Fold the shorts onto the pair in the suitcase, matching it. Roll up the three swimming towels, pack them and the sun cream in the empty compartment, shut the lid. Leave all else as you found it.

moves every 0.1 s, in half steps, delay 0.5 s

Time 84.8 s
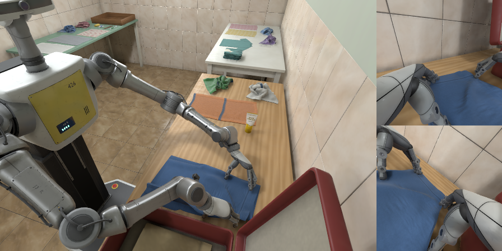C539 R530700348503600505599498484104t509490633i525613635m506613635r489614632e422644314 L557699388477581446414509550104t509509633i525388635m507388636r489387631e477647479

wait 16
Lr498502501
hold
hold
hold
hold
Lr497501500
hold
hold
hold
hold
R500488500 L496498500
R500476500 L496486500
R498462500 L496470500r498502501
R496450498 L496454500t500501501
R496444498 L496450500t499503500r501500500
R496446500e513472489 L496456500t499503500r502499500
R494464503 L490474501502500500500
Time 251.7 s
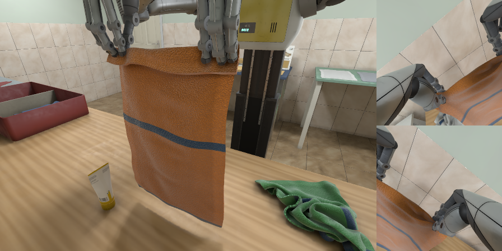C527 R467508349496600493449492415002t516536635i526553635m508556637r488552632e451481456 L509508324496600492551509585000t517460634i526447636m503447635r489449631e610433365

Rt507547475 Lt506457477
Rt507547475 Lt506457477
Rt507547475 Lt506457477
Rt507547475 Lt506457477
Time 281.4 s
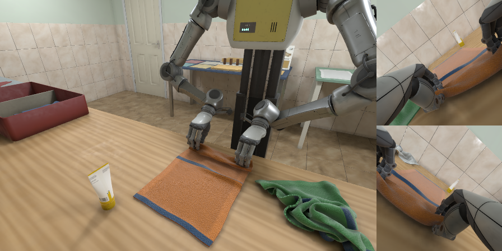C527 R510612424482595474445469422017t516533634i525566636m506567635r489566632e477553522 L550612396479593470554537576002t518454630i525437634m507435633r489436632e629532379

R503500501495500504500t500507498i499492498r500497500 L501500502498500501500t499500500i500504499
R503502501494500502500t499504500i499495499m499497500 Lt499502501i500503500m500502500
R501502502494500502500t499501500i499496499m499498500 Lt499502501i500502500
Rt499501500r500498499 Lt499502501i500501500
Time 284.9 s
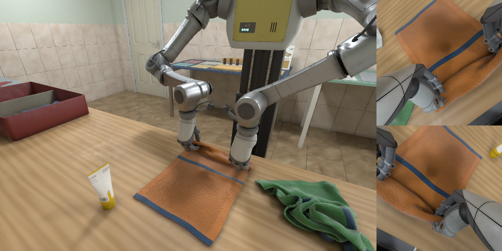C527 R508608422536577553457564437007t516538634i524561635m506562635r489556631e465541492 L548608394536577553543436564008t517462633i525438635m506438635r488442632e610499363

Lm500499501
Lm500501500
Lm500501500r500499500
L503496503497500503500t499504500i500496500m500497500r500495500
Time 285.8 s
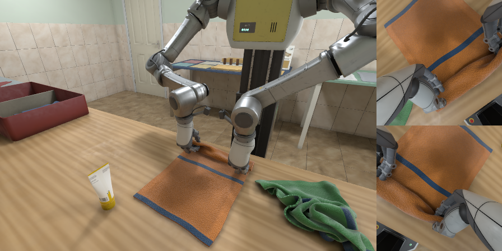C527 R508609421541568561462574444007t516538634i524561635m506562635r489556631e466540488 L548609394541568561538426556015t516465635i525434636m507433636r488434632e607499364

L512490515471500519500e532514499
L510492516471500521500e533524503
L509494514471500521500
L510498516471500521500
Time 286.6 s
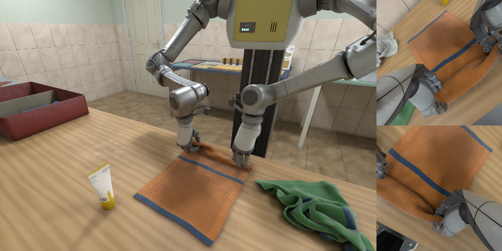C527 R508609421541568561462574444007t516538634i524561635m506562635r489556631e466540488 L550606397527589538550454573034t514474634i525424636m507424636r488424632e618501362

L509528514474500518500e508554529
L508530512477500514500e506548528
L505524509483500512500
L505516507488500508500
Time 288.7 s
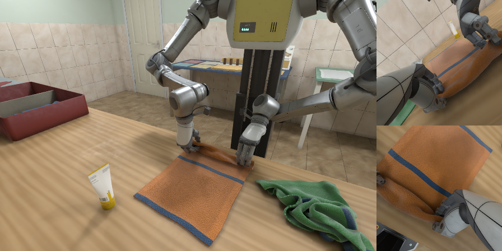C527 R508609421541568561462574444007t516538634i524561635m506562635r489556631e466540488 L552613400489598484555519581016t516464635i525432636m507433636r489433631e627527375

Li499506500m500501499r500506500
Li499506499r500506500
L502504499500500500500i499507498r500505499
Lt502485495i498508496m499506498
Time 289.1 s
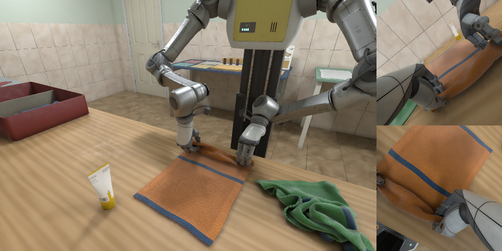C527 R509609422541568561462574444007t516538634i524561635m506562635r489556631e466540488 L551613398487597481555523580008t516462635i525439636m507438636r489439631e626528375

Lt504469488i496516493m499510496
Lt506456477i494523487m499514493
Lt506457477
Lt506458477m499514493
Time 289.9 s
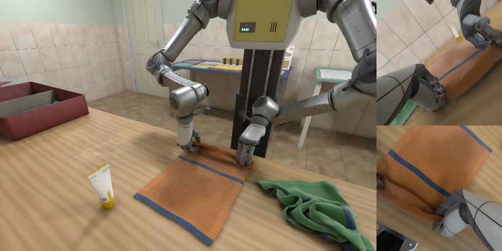C527 R508609421541568561462574444007t516538634i524561635m506562635r489556631e466540488 L551613398486597480555525580002t517461634i526445636m506441635r489447631e627528376

R496496495498500501500t505539479i496478490m500489495 L498492494515500488500t506458477
R495496493t505537479 L497488492519500487500t506458477r500501500
R495494491t505537479i497478489 L494486489524500483500t506457477e490454472
R494494489t505537479i495477489m499489495r500498500 L493484486527500480500t506457477i494525487e485446469
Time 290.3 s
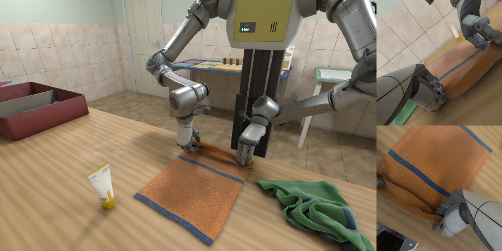C527 R508609422541568561462574444006t517538634i524560635m506561635r489556631e466540488 L551613398486597480555525580002t517461634i525444636m504442635r489447631e626527375

R493496487t505537480 L491484486529500479500t506457477m500513494e486446471
R493496486t505537480 L488486485529500481500t506457477i494526487e482448474
R493496487t505537480m500488495 L490490482529500481500t506457477e479448478
R492498488t505537480i494476489 L489492481529500481500t506457477e472448480
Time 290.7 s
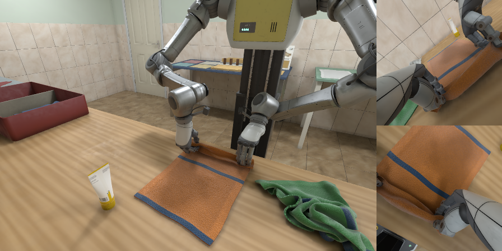C527 R507608420541568560462573444000t517543633i525559635m507559634r489556631e466540487 L550611397493599490556512582001t517461634i525444636m505443635r489448631e626523372

R492498488t505537479r499499500 L486494479529500479500t506456477
R492498488t505537479i494475488m499487494 L486494477527500480500t506456477m502512494
R492500488t505538479r500498500 L485496476527500480500t506456476
R493502487t505538479 L487498475529500479500t506456476i494526487
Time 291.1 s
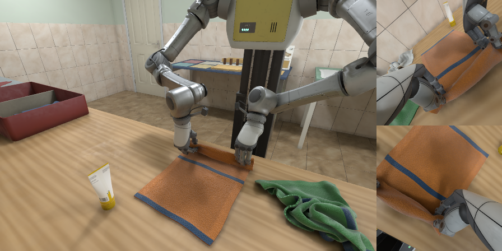C527 R506608417541568560462573444000t518544633i526559635m506559634r489555631e466539485 L549609395506599508556489582001t517461634i525445636m504443635r489449631e623512366

R493504487t505538479 L484502474529500481500t506456476m497513494
R494504489t505538479i494474488 L484506474528500482500t506455476e439478509
R495504491t505538479 L486506477522500484500t506455476i493526487
R495502493t505538479 L489506481518500485500t507454476
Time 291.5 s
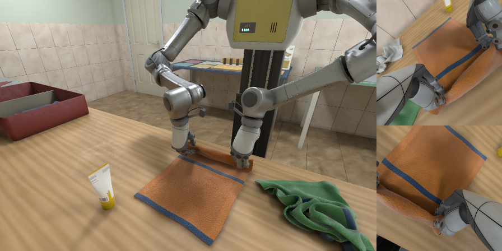C527 R504607414541568560462573444000t518544633i525560636m508559635r488554631e466538483 L547608391522592532552461576000t517461635i525445636m505444635r489449631e616501362

R498500494t505539478 L493506486513500489500t507454475m496513493
R499500496t505539478m497487493r500499500 L495504493510500492500t507454475
Rt505539478 Lt507454475m496514493
Rt505539478 Lt507454475
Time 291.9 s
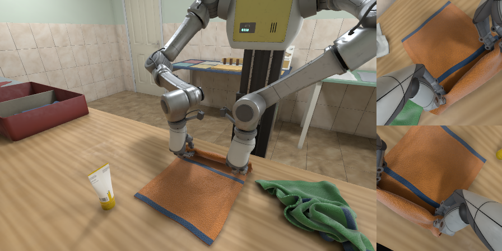C527 R502609411541568561462573444000t518544633i526560636m508558635r489552631e467538480 L543608386535578552544438564000t516462635i525446636m509445635r489449631e605494363

Rt505539478 L503498501t507454475
Rt505539478 Lt507454475
Rt505538479m501488494r500501500 Lt506455477i492524487m499513493
Rt503526487i495484492m501495496r500506500 Lt504467486i495514493m500505496r500494501
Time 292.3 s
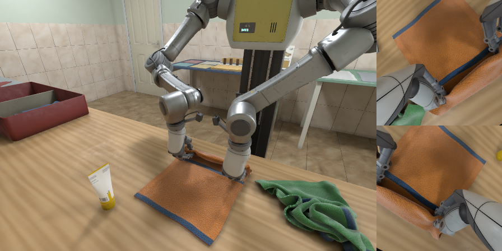C527 R501609409541568560462573444000t518544633i526559636m507558635r489552631e467537479 L541609382541568560538427557000t517461635i526447635m509445635r489449631e599496365

R500496500498500501500t499503497i498500497m502506499r500514500 L502496499499500503500t500491496i499496499m500493499r500491500
R499494498497500503500t498488500i499510499m501512500r500517500 L500494500497500503500t499507499i501485501m499486500r500479502
R501492497497500503500t497485502i500511500m501512501 L500492500495500504500t498510500i503486500m500485501r500485500
R502492499496498501500t497484502i500510500m500510501r500507500 L500492500t498513501i503487499m499489500
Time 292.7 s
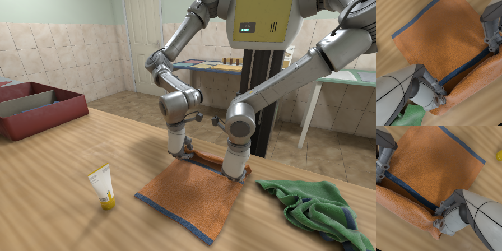C527 R501609409541568560462573444000t518544633i527559636m505558635r489551631e467537479 L541609382541568560538427556000t517461635i526447635m506445636r489449631e598496365

R500494500496498501500t499494501i500504500m500503500 L501494497496500501500t499506501i501495499m499496500
R500496500497500503500t500499500 L499494498496500501500t500501500i501499500m500500499
R500496500t500502500i500499500m500498500 Lm500502500
Li500501500
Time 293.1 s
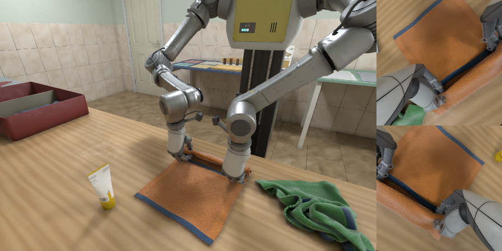C527 R501609409540570559461572443010t517539633i525565635m506566634r489567631e467537479 L541609382540570559539428558010t517462633i524436636m507435635r489434633e599496365

L503498501
Li500501500
hold
R503496501498500501500t500498500i500503501m500503500r500503500 L503498501499500503500t500502500i500498500m500497500r500498500
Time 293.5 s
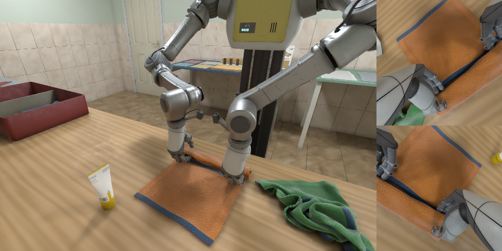C527 R500608408539572558460570441026t515529634i525572635m506572635r489571631e467537480 L541608381540572558540430559026t515470634i525428636m506428635r489429632e599494365

R499492498495500504500t499494500i500506501m500507500r500507500 L499494498495500504500t499505500i500494500m500494500r500494500
R499488496489500506500t499491500i500509500m500510500r500510500 L499490496489500506500t499508500i500491500m500491500r500491500
R498486494484500510500t499492500i500507500m500508500r500508500 L499484496484500510500t499508500i500492500m500492500r500492500
R499482496481500513500 L501480497481500513500e516480490
R501476504476500517500i500502500 L503476503476500517500e526482489
R506476511472500518500 L507476508472500518500e536494489
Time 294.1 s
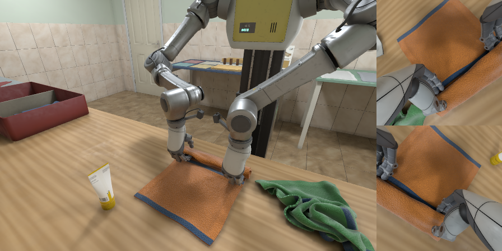C527 R500608408539572557460569440027t515529634i525573635m506572635r489572631e466537480 L541608381539572557541431560026t515471634i525428636m506428635r489428632e600494364

R510478516471500519500 L512478517473500520500e540510492
R513482519471500521500 L514482521471500521500e543520495
R515488524471500521500 L515490524471500521500e540534501
R518494526472500518500e503516544 L518496526473500520500e534540505
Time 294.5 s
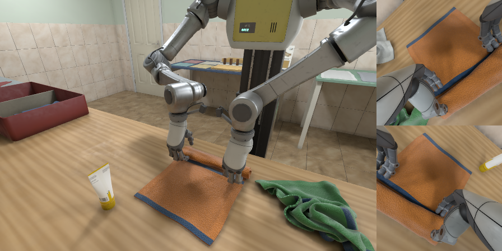C527 R499605406533580549455560433043t514521634i525580636m507581635r489581631e465537483 L540605380534580549545441567043t514479634i525420636m506419635r489419632e603490362

R518498526476500515500 L518498526476500517500
R515500524479500514500 L515498524479498514500
R512500521485500512500 L513500519484498510500
R510500516490500508500 L510502516490500508500
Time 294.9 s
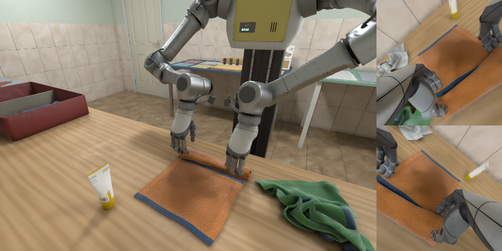C527 R501601409518594528447533422045t514520634i525581635m507581635r489582631e463539493 L541600382519594527553467578044t514479634i525419636m506419635r489419632e612491360

hold
R503500503 L503500503
hold
hold
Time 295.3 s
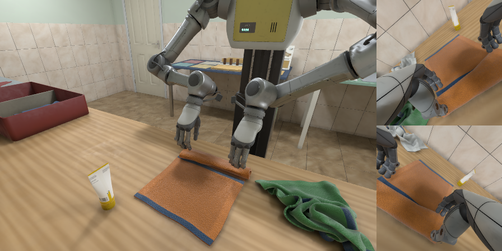C527 R503600413507599510445512418045t514520634i525581635m507581635r489582631e465543503 L544600386507599510555488582044t514479634i525419636m506419635r489419632e618499362

R505500507496500501500t501503500i500498500m500498500r500498500 L504500505496500501500t501496500i500503500m500502500r500503500
R506500511491500505500t501506500i500495500m500495500r500495500 L508502510491500505500t501495500i500505500m500505500r500505500
R510504516486502509500t501505500r500495500 L509506514486500509500m500505500
R513512519483502512500t500501500i500499500m500500501r500496500 L510512516483502512500t501491498i499504499m500502499e502530512
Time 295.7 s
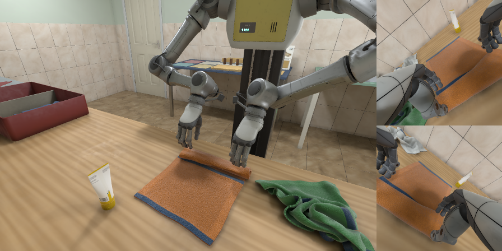C527 R504600414505600507444509417045t514520634i525581635m507581635r489582631e466544505 L544600387505600507556491583044t514479634i525419636m506419635r489419632e620502362

R513524519480500516500t501508498i499496499m500498499 L510522516479502514500t500499500i500501500m500501500
R510532516477500514500t500501500i500499500m500499500e521516529 L509532514477500514500m500501500
R506538511484500510500t500504499i500497499m500498499e517514519 L508538510484500510500
R502538506493500505500t500508498i500495499m500497499e513510508 L502538506493500505500
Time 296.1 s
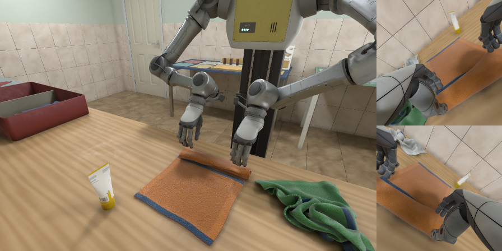C527 R505601416502600503444504417038t514524634i525578635m507578635r489579631e466545507 L545601388502600503556496583037t514476634i525423636m506422635r489422632e620504363

R501534502t500498500i500500501m500499500e509506501 L500534500499500503500
R502526499t499495501i500502501 L500526500
R503514501m500501501 L503514501
Ri500502500
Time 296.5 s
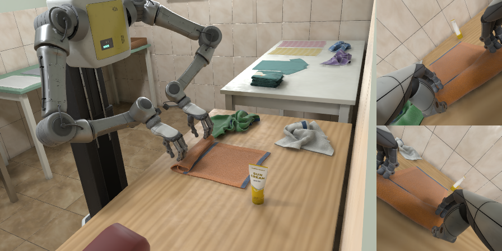C524 R475660527512599493584486448031t515529634i525575635m506576635r489576631e382602486 L501660569512599493415514552033t515473634i525424635m506424635r489424632e520567644

hold
Ri500502500
Rt500502500i501500500m500499500r500498500 Lt500498500i500502500m500501501r500503500
R500504500500500500500t501505500i500497500m500496500r500495500 L501502502500500500500t501495500i500505500m500504501r500506500
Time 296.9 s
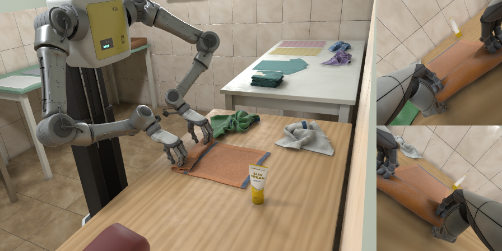C524 R476666527514599491584483449030t515527634i525574635m506575635r489576631e380604489 L501667569514599491416516551033t515474634i525425635m506425635r489424632e517573644

R504504499499500498500m500496500 L504502501499500498500i500505500m500504500
R504504499499500498500t501504500i500497500m500496500r500496500 L504502501499500498500t501495500i500506500m500505500r500506499
R504504499499500498500t501504500i500497500m500496500r499496501 L504502501499500498500t501496500i499506500m500505500r500506499
R504502499499500498500i501497501m500496501r499497501 L504502501499500496500t501496500i499506500r500506500
R503502497499500498500t500503500m500496501r500497501 L504502501t501496500i500507499m500505500r500505500
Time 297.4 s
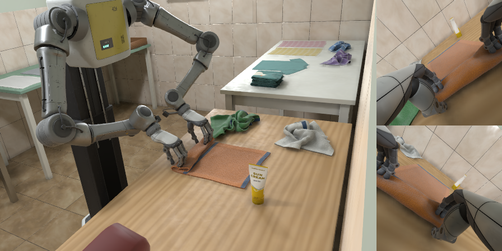C524 R476666527515599491584483449032t515527634i525574635m506575635r489576631e380604489 L501666569514599491416517551032t515473634i525425636m506425635r489425632e517573644

R503502497499500498500t501503500i500497500m500496500r500495500 L504502501499500498500t501495500i500507499m500505500r500505500
R503502497499500496500t501504500i500496500m500495500r500494500 L504502501497500497500t501494499i500507499m500505500r500506500
R504502499i500496500r500494500 L504502501t501493500i499506500m500505500r500506500
R503502497498500499500t501504500m500496500r500494500 L504502501499500498500t501497499i499506500m500505500r500506500
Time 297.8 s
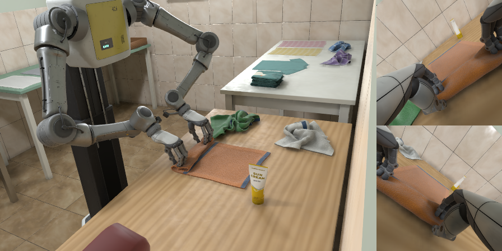C524 R477666527517598490584480449020t516532634i524569635m506569635r489568631e381605490 L502666568517598490416520551021t515468634i525431636m506431635r489432631e517573644

R501502498498500499500t501505500i500496500m500496500r500494500 L504502499499500498500i499507499m500506500r500507499
R501502498t501506500i500496500m500496500r500494500 Li500508499m500506500r500507499
Rt500502499i500496500m500495500r500494499 Li500508499m500506499r500507499
R500502500500500500500i500495500m500495500r500495499 L501504502t501493499i500503499m500502499r500504499
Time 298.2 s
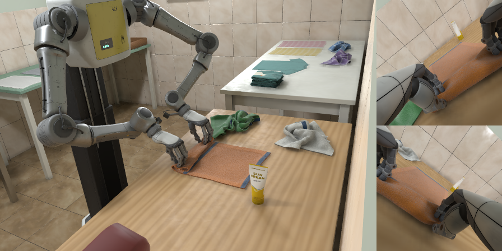C524 R478666526519597489583478449013t516535634i524565635m506565635r489564632e380605490 L503666567519597488417522551016t516467635i525435636m506435635r489437632e516574644

Ri500494500m500495500 L501504502500500500500t503477494i497511495m500506497r500504499
Ri500494499m500494499 Lt505461485i495519491m499510495
R498504501i500493498m500493499 Lt507452476i495525487m499514493
Rt501511498i499493498m500496498 Lt506457477
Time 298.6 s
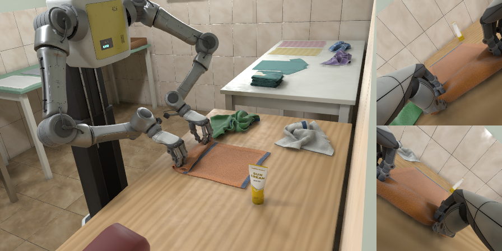C524 R479666526520597487583476449009t516536635i525561636m506560635r489556632e381605490 L504666567520597487417524551014t515470635i525440637m506440636r489443632e516574644

Rt503528491i496485494m499492496 Lt506458478
Rt506542481i494478489m499488493 Lt506459478i498525487
Rt506543477i494476487m499486492 Lt506459478m500514493r500503499
R501502498501500504500t506542477m498485492 L501504504503498503500t506458478
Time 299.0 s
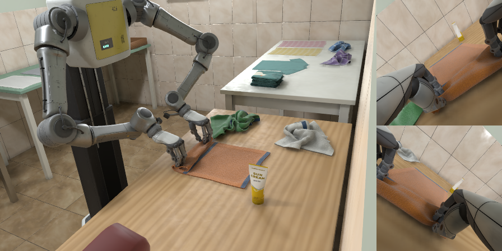C524 R479666526521597487583476449006t516534635i525557636m507557636r489552631e381605490 L504666567521597487418524551005t516463634i519443635m506441635r488446632e516574644

R501498498504500507500t506542478 L503500503506500507500t506458478
R503494495508502512500t506542478m495484492 L504496501508500512500t506458478i496526487r501508496e515476494
R507490494509502516500t506542477i493476487 L506490498511500517500t506458478m499515493
R510486493513500521500t506543477i493475487m495483491e533480478 L510486497515500523500t506458478
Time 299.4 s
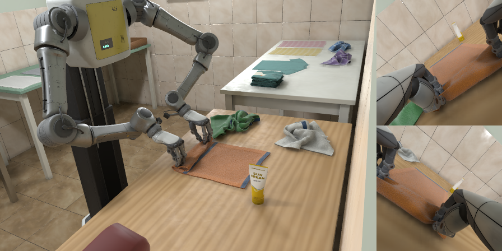C524 R479666526521597488583476450001t517538634i524554635m507556636r489552631e381605490 L504666567521597487418525551004t517462634i523443635m506441635r488446632e516574644

R512482492516498527500t506543477 L513484494516500527500t506457478r500506497
R514484490517500530500t506543477 L514484492517500528500t506456477
R514486492519500530500t506543477m496483491 L516486491519500530500t506456477i495525487e522442477
R517488493519500530500t506543477 L518488491519502530500t506456477m498514493e520440469
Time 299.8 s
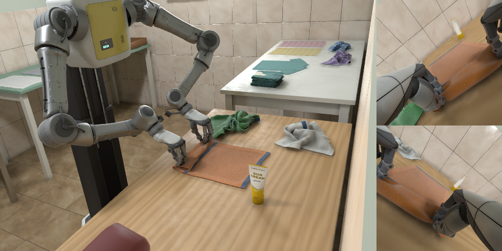C524 R479665526514599491584483448000t517539634i525553635m510557637r489552631e382605489 L504665567514599491416517551004t517462634i524443636m507441635r489447632e518572644

R520490490517500530500t506544477 L519490488517502530500t506455477e516442464
R523492487517500530500t506544477 L522492489519500530500t506455476m499514493e513444459
R525494486517500530500t506544477 L526494488519500530500t506454476
R526496488519500530500t506544477 L527496486519500530500t506454476
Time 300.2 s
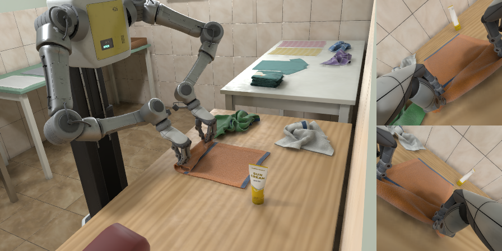C524 R481663524494600504585507448000t517539634i525552635m508556636r489552631e389600484 L507663566494600504415493552003t516463634i524444635m507443635r488448631e523562642

R527498486519500530500t506544476m496483491 L527496486519500528500t506454476i495525487
R527502484517500528500t506544476 L527500486519500528500t507454476
R527504486517500528500t506544476 L529506485519500528500t507453476
R527506486516500527500t506544476 L527506486516500527500t507453476m498513494
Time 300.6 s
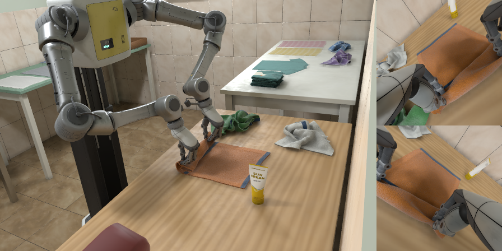C524 R485661522472594517580533451000t517539634i525553635m509556636r489552631e400595481 L511661564472594518420467549003t516464635i524445635m506444635r488449630e526550635

R526508488515500523500t506544476 L524506489515500523500t507452476i495524488m498513494e476530455
R520508490509500516500t506543476 L516508491511500517500t507452476e477538463
R512504492505500511500t506543476 L509506495508500512500t507452475e480536475
R505502496504500507500t506543476 L504502499504500507500t507451475m503512494
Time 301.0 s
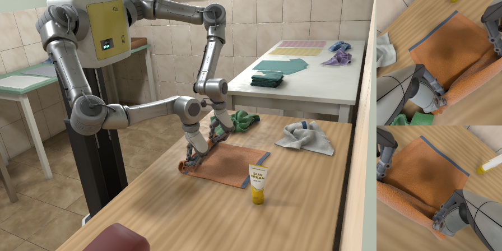C524 R490661519451582530570557457000t517540634i525553635m508556637r489552631e413590482 L516661561452582530430443543003t516465635i524447635m507444635r488450630e526542623

Rt506543476 Lt507450475i494523488m503512494
Rt506543476 Lt507450474m501513493
R499498502t506543476 Lt507450474i494524487
Rt506543476 Lt507450474m497514493
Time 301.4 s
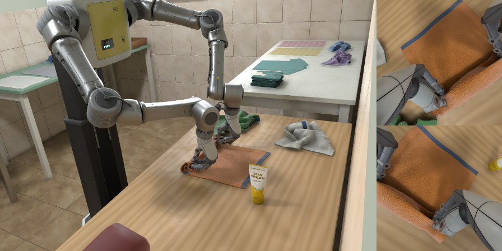C524 R495663517439570538560572464000t517540634i525553635m508556637r489552631e425586486 L521663558439570537440429537003t516466635i524448635m503446635r489452629e521546613

Rt506543476 Lt507449474
Rt506543476 Lt507450474i493523487
Rt506543476 L499498504t507450474
Rt506543476 Lt507450474
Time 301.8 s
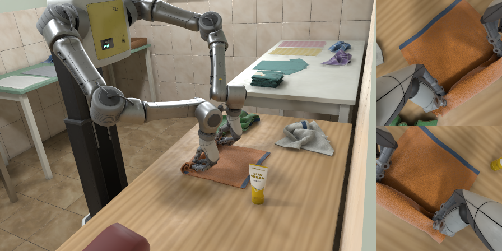C524 R496663516438568539558573465000t517540634i525553635m508556637r489552631e428586487 L521663557438568538442427536003t516466636i525449635m506445635r489451630e520549612

Rt506543476 Lt507450474
Rt506543476 Lt507450474
Rt506543476 Lt507450474
Rt506542477i493476487m497483491 Lt507451476i493523488r500502499
